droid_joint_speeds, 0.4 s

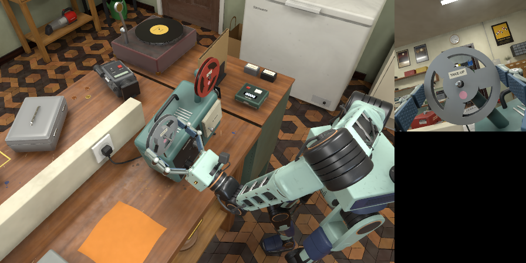R joints -44 61 -32 120 -106 88 6, 580 -81 1157, 65 -63 42, -70 -72 0, 126. Torso joints 427. Camera 595 502 1803, -13 -66 -74, -98 20 -1

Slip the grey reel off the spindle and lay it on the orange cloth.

[-0.14, -0.06, 0.08, 0.11, 0.14, 0.09, -0.02, 0.15, 0.000]
